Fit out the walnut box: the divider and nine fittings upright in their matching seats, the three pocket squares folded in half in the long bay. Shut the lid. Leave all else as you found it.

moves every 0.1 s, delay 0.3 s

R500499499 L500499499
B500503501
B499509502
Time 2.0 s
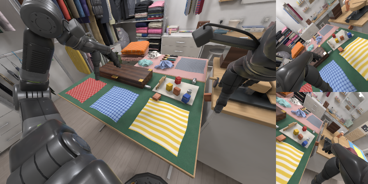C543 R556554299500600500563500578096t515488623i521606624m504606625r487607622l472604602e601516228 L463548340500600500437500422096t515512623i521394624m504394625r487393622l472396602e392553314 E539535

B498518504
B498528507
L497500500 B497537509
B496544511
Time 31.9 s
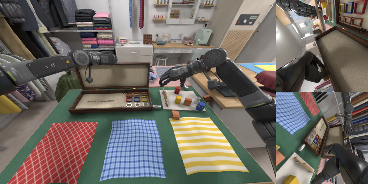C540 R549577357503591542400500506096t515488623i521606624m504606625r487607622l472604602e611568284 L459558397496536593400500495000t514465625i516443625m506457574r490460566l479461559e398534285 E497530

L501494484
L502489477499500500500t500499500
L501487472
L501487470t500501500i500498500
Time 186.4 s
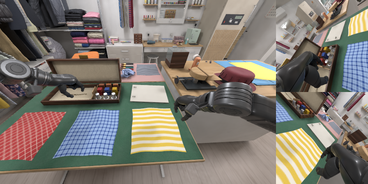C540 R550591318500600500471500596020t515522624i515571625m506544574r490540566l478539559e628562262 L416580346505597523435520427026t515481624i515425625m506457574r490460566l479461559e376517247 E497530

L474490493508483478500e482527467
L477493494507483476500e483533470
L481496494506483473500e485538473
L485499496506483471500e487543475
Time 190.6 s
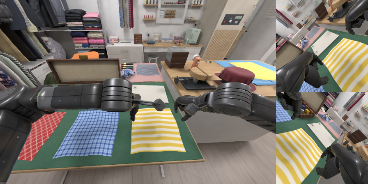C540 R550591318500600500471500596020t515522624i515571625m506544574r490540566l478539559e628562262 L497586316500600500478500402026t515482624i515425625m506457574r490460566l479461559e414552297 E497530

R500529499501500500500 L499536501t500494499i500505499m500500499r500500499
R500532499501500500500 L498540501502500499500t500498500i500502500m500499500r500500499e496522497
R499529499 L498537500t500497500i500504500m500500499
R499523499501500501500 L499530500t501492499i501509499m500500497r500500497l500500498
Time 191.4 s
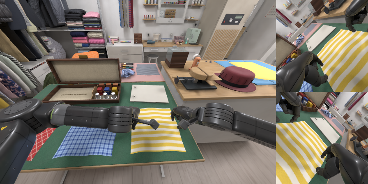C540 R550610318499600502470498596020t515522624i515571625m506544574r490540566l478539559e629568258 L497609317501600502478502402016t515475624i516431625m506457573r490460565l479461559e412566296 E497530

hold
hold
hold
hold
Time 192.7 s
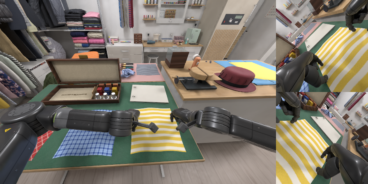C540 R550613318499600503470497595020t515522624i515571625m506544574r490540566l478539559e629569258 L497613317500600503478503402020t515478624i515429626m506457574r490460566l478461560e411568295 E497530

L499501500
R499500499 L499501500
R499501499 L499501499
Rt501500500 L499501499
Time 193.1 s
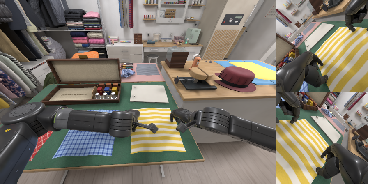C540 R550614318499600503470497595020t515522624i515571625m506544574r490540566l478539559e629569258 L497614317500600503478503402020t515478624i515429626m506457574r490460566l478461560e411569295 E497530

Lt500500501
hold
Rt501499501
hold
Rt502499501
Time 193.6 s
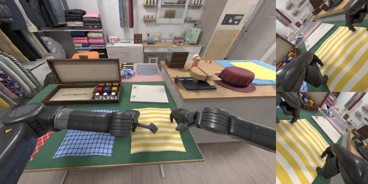C540 R550614318499600503470497595020t514523624i515571625m506544574r490540566l478539559e629569258 L497614317500600503478503402020t515478624i515429626m506457574r490460566l478461560e411569296 E497530

R499501500499500500500 L499501500498500500500
R499501500497500499500 L500501501497500501500
R499501500496500499500 L500501501496500501500
R499501500497500499500t502499500 L499501500496500501500
R499500499498501499500
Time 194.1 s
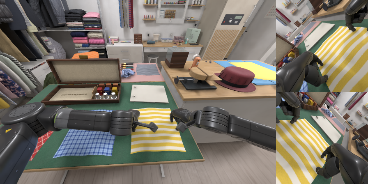C540 R550614319499600501470499595020t515523625i515571625m506544574r490540566l478539559e629569258 L497614317500600500478500402020t515478625i515429626m506457574r490460566l478461560e411569296 E497530

Rt501499500i500501501 Li500498500
R499500499 L499501498499501500500
Rt499500500
Rt499501500 L499501499499500500500
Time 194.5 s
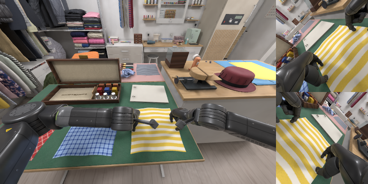C540 R550614319500600497471503596021t516522625i515571625m506544574r490540566l478539559e628570260 L497614318499600497478497402020t515478625i515430625m506457574r490460566l478461560e412568296 E497530

hold
hold
R499501498500499500500i499502500 L500502498500500500500i499498501
R499501498502499500500 L500502498502500500500
R499502498502500500500 Li499497501
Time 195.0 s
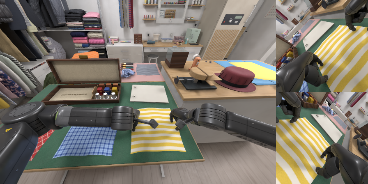C540 R550614319500600497471503596020t515522625i515570626m506544574r490540566l478539559e628570260 L497614318499600496478496402020t515478625i515430625m506457574r490460566l478461560e412568296 E497530

Ri500502500 L499502498
R500501499500500500500i500502500 L499502499500500500500i500497500
hold
Li500497500
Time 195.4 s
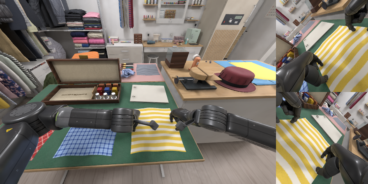C540 R550614319500600500471500596020t515523625i515571625m506544574r490540566l478539559e628570260 L497614318499600499478499402020t515478625i515429626m506457574r490460566l478461560e412569296 E497530

Ri500499500
hold
Rt499503500i500497500 Lt500495499i500500501
Rt499506500i500495500 Lt500493499i500503500
Rt500506500i500494500 Lt500494500i500504500
Rt500507500i500494500 Lt500496500i500505500
Rt500502499i500494500 Lt500497500i500505500
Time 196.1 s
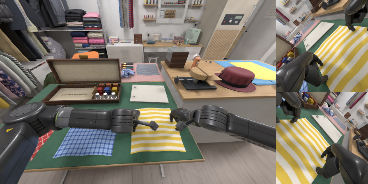C540 R550614319500600500471500596020t515523625i515572625m506544574r490540566l478539559e628570260 L497614318499600499478499402019t515477625i515429625m506457574r490460566l478461560e412569296 E497530

Ri501494500 Lt500496500i500506500
Ri501494500 Li501507500
Ri501493500 Lt500497500i501508499
Ri501493500 Lt500496500i500502499
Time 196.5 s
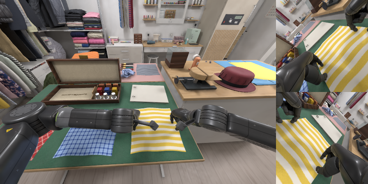C540 R550614318500600499471501596015t515524625i515565626m506544574r490540566l478539559e628570260 L497614318500600499478499402012t515471624i515431626m506457574r490460566l478461560e412569296 E497530

Ri501492499 Lt500496500
Ri501492499 Lt500496500
Rt500508498i501488496m500500499r500500499l500500499 Lt500496500
Rt501516496i503482493m500500497r500500497l501500497 Lt500496500i500501500
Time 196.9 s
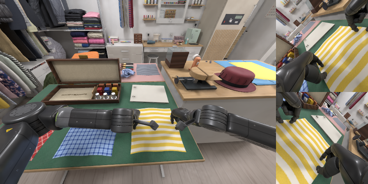C540 R550614319500600500471500596011t515526624i516561627m506544574r490540566l478539559e628570259 L497614318500600500478499402007t515467624i515433626m506457574r490460566l478461560e412569296 E497530

Rt502521494i504478490 Lt499496500
R499500499t501514496i502487494m500500497r500500497l501501497 Lt499496500
Rt501512496i502489495m500500497r500500497l501501498 Lt500496500
R499500500t501513496m500500497l501501498 Lt500495500
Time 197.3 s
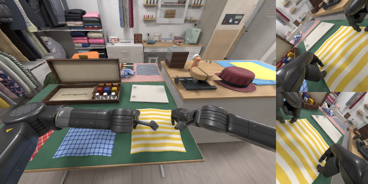C540 R550614318500600500471500596000t515533623i517548623m506544573r490540565l478539558e628570259 L497614318500600499478499402003t515462624i515432626m506457574r490460566l478461560e412569296 E497530

R499501500i500488495m500500497r500500497l500500498 Lt500495500
Rt502514495m500500497l500500498
Rt502515495i503486494m500500497r500501497l500500498 Lt501498499i501506499
R500502499m500500497l500501498 Lt501490496i502516496m500500498r500500498l501500498
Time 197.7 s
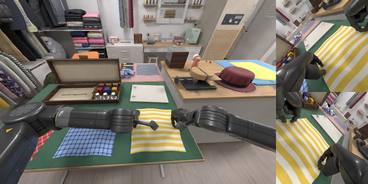C540 R550614318500600500471500596000t515536622i518545623m506544569r490540561l479540555e628570259 L497614318500600499478499402000t515457625i515431626m506457574r490460566l478461560e412569296 E497530

Rt502516495i503486493m500500497r500501498 Lt502483493i503522494m500500497r500500497l501500497
R500501499i503485493m500501498r500501498l500501499 Lt501483493i503521493m500500497
Rl500501499 Lt500506502i500497501m500500502r500500502l500500501
R499499499t500500501i499504501m500499511r500499509l500498508 L499499499500500500500t500504501i500501500
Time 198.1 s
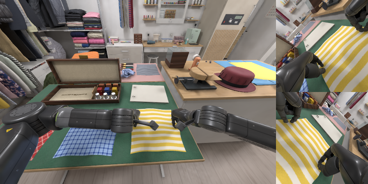C540 R550614319500600500471500596000t515536623i518545623m506544565r490541558l479540552e628570259 L497614318499600499478499402000t515452623i515435625m506457574r490460566l479461560e412569296 E497530

Rt500503502i499503501 Lt500496498i501508498m499500500r500499500l500500501
Lt501486493i502516494m500500497r500500497l500500497
R500500499t500505501i500499500 Lt502484493i503516494r500500497l501500497
Rt500507499 Lm500500497r500500497
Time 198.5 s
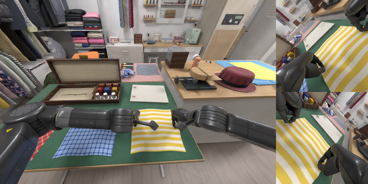C540 R550614318500600499471501596000t515536623i518545624m506544565r490541558l478541553e628570260 L497614318499600499478499402000t515452624i516438625m506457573r490460565l479461559e412569296 E497530

Rt500509499 Lm500500497r500500497l501499498
Lt500506502i499496501m500500499r500500499l500500499
Rt501508497i501495498 Lt499503501i499501501m500500505r500500505l500500504
Rt502516494i503487495m500500498r500500498l501500498 Lt499502501
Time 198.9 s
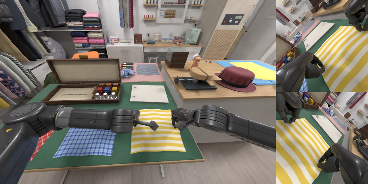C540 R550614318500600500471500596000t515537626i517549625m506543574r490540566l478539560e628570260 L497614318499600499478499402000t515450623i516441624m506456570r490460562l479461556e412569296 E497530

Rt503524491i504480491m500500497r500500497 Li500503501
Rt502526490i502480490m500500497l501501497 Li500504500l500500501
Rm500500497r500500497l501500497 Li500505500
Rt504525490m500500497r500500497l501500498 Lt501500500i501507500
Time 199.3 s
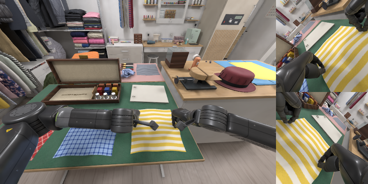C540 R550614318500600499471500596000t515538626i519547624m506543574r490540566l478539559e628570260 L497614318499600499478499402000t515454624i516440625m506457573r490460565l479461559e412569296 E497530

Rm500500497r500500497l500500498 Lt500502500i501507499
Rm500500497r500500497l500500498 Lt500501500i501509498
Rm500500497l500500498 Li501509498
Rm500500497r500501497l500501498
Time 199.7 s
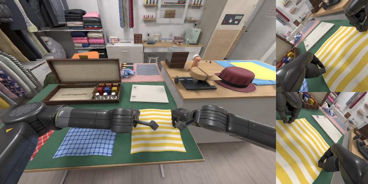C540 R550614318500600499471500596000t512539625i518546624m506543570r490540562l479539556e628570260 L497614318500600499478499402000t515455625i516443627m506456574r490460566l479461560e412569296 E497530

Rm500500497l500501498 Lt500495498
Lt501487495i502513495m500500498r500500498l500500498
Rm500501498r499501499l500501499 Lt502479492i503520492m500500497r500500497
Rl500501499 Lt502477491i504521491m500500497l501500497
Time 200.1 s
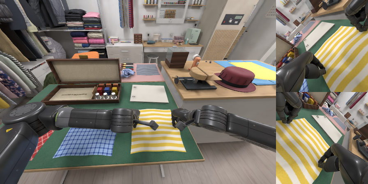C540 R550614318500600499471500596000t512539625i518546624m506543566r491540559l479540553e628570260 L497614318499600499478499402000t515458625i516447626m506456574r490460566l479461560e412569296 E497530

Rm500501499r499501499 Lt503475491i504522490m500500497r500500497
Rm500501499r500501499l500501499 Lm500500497r500500497l501499497
Rr500502499 Lm500500497r500500497
Lm500500497r500500497l500500498
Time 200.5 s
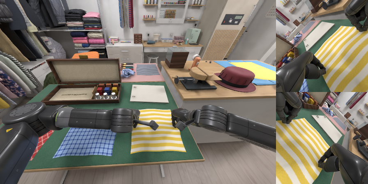C540 R550614318500600499471500596000t512539625i518546624m506544563r490541557l478541551e628570260 L497614318499600499478499402000t514458625i518450625m506456572r490460564l479461557e412569296 E497530

Lm500500497r500500497l500500498
Lm500500497l500500498
Lm500500497r500499498l500499498
Lm500500497r500499498
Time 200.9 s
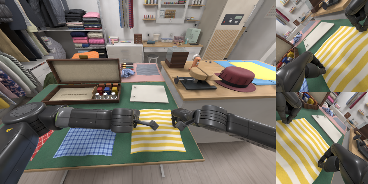C540 R550614318500600499471500596000t512539625i518546624m506545562r490543556l478542551e628570260 L497614318499600499478499402000t514457625i517448626m506456568r490460560l479460554e412569296 E497530

Lm500499498l500499499
Lr499499499l500499499
hold
Lr500499499
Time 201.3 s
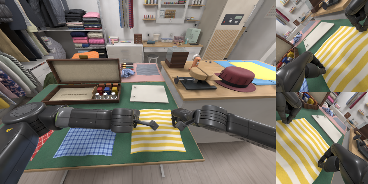C540 R550614318500600499471500596000t512539625i518546624m506545562r490543556l478542551e628570260 L497614318499600499478499402000t514457625i517448626m506456564r490459558l479459552e412569296 E497530

Lr500498499
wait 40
R500499500 L499498500
R500496500 L499495500
R500492499 L500491500
R499489498 L500489499
R499488498 L499489498
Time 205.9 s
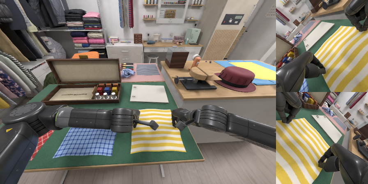C540 R550614318500600499471501596000t511540625i518546624m506545562r490543556l478542551e628570260 L497614318499600499478499402000t514457625i517448626m506455563r490457556l478458551e412568296 E497530

R499489499 L499489498
R499493500t504503499i499505501m500499503r500499502l501499502 Lt501500499i500501500m500501503r500501503l501501502
Rt503502499m500499506r500498505l501498505 Lm500501506r500502506l501502505
Rt503505498i500501500m500499508r500498507l501498506 Lm500501508r500502507l501502506
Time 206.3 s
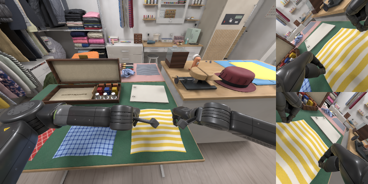C540 R550610318500600500471500596000t511540625i518546624m506545562r490543556l478542551e628569260 L497610318499600499478499402000t513457625i517449626m506455563r490457556l478458551e412567296 E497530

Rt502506498i501497499m500500505r500499504l500499503 Lt501493497i501506498m500500504r500501503l500501503
Ri501496499m500500501r500500501 Lt501494498i501504499
Rr500500499
Lt501495499i500502500m500500501r500500501l500500501
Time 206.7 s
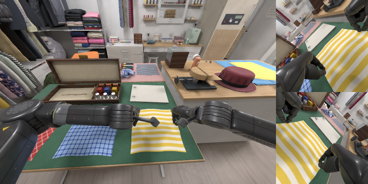C540 R550609318500600500471500596000t513541624i517551625m506544570r490541562l479540556e628568260 L497609318499600499478499402000t514460625i517449626m506456570r490459562l479461557e412566296 E497530

Rm500500499r500500499l501500499 Lt501494498i500504499r500500501
Lm500501500l501500500
Ri501497499 Lt501495498i501503499m500500499r500500499
Lt501495498i501504499
Ll500500499
Lt501498499i500499500m500500501
Lt500513503i500487503m499500516
Lt499530503i502462502m498485540r500500501l500500501
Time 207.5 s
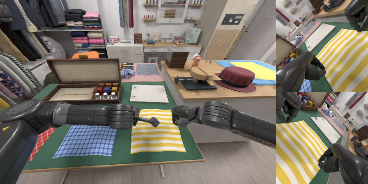C540 R550609318500600500471500596000t513541624i518551625m506544568r490541561l479540555e628568260 L497609317499600499478499402000t514459624i517448626m506456570r490459562l479461557e412566296 E497530

Lt501542501i505454500m499454551r500500502l500500502
Rt502504498 Lt502537497i505460496m501444536
Ri500498499 Lt501527495i505477496m502457515r500500502l500500502
Lt500514496i503487496m501480501r500500502
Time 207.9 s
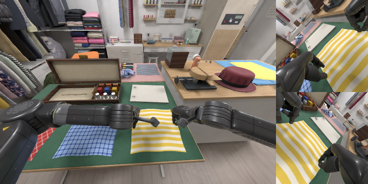C540 R550609318500600500471500596000t513541624i518551625m506544568r490541561l479540555e628568260 L497609317499600499478499402024t513478628i518427629m505451600r490459562l479461556e412566296 E497530

Lm500489500
Ll501500501
Rt501504499 Li500499500r500500501
Li500501501
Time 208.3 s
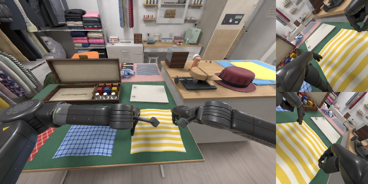C540 R550609318500600500471500596000t513541624i518551625m506544568r490541561l479540555e628568260 L497609317499600499478499402096t515511623i523396625m506399625r490459565l478461559e412566296 E497530

Li500500501
hold
hold
hold
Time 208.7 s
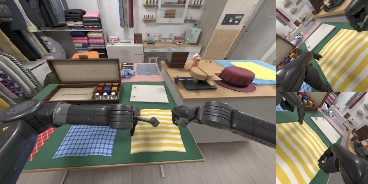C540 R550609318500600500471500596000t513541624i518551625m506544568r490541561l479540555e628568260 L497609317499600499478499402096t515513623i524394624m506394625r490459566l479461560e412566296 E497530

R501498498500503500500t501500500i500502501 L499498498500497500500t500488502i500506501m500506500
R502498497500507500500t501485502i499518503m500500502r500500502l500500502 L498498497500493500500t500483502i500512501m500511500
R502499496500509500500t501470502i498534502m500500505l500499504 L498499496500491499500t500488501m500512500
R502501496500508500500t501464500i498534500m500500505 L499501496501492499500t500495500i500506499m500511500
R501502497500507500500t500475498i498523497m500500504r500500502 L499502496501494500500t500497500i500500499m500505500
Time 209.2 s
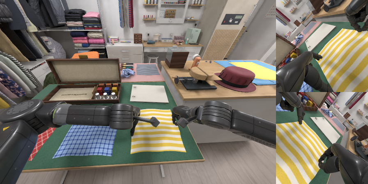C540 R551609318500600499473501596000t513540624i518553626m506544569r490541561l479540555e628568260 L497609317499600499481499402093t515507624i523400626m506397625r490459566l479461560e413566296 E497530

R501502497500505499500t500488498r500500502l500500501 L499503497500495500500i500502499m500504500
R500502498t500497499r500500502 L499503498t500495500i500499500m500501500
R499503499i500501500 L499503499t500490500i500503500m500504499r500500498l500500498
R499503500i500499500r500499501 L499504499t500501500i500502500m500501500r500501500l500501500
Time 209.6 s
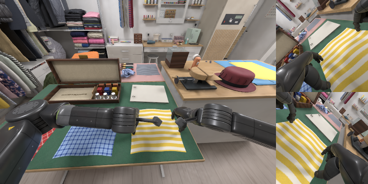C540 R552610317500600499483500599044t514506625i516587627m506544574r490541563l479539559e628569260 L497609316500600500491500400074t515498624i523408626m506409625r490459566l479461560e415567297 E497530

R499503499r500499501 L499504499t500503500l500500501
R500503499t501501501 L499503499r500500501l500500501
R500502499 L499502499
L499501499
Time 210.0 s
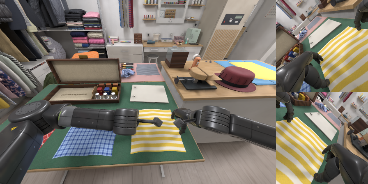C540 R552611317500600499485501599049t514503624i515591625m506544575r490541565l478539559e628570261 L497611316500600499493499400064t515490624i523410626m506412625r490460565l479461559e415568297 E497530

R499500499
hold
hold
hold
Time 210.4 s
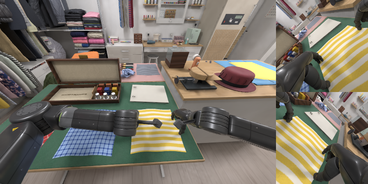C540 R552612317500600499485501599048t515504625i515589625m506544575r490540566l478539559e628570260 L496612316500600499493499400069t515495624i523411625m506411625r490460566l479461560e415569297 E497530

R495499499 L500500499
R493500499 L500501499
R494500499
hold
hold
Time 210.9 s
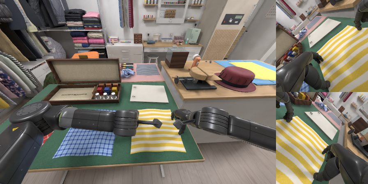C540 R551613317500600499485501599047t515504625i515589625m506544575r490540566l478539559e627570261 L497613316500600499493499400069t515495624i523411625m506411625r490460566l479461560e415569297 E497530

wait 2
R499500499 L500500500
R499501499 L499501500
R499502499 L499502499
L499502499
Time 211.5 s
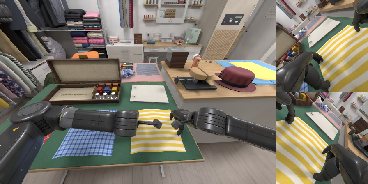C540 R550613317500600499485501599047t515504625i515589625m506544575r490540566l478539559e627571262 L497613316500600499493499400069t515495624i523411625m506411625r490460566l479461560e415569297 E497530

R499501499
R500501499 L499502499
R500502499t500499500i500498500
Rt500504500i500494500m500500499r500500499 Lm501499500
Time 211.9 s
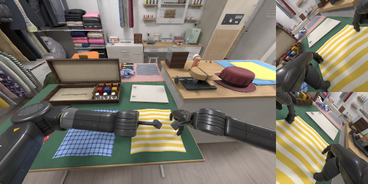C540 R550614317500600499485501599047t515504625i515590625m506544575r490540566l478539559e627571262 L497614316500600499493499400069t515495624i523411625m506411625r490460566l479461560e415570297 E497530

Rt500509500i500489500m500500497r500500497l501500497
Ri500489500
Rt500507500i500492500m500500497r500500497
Rm500500497r500500497l500500498
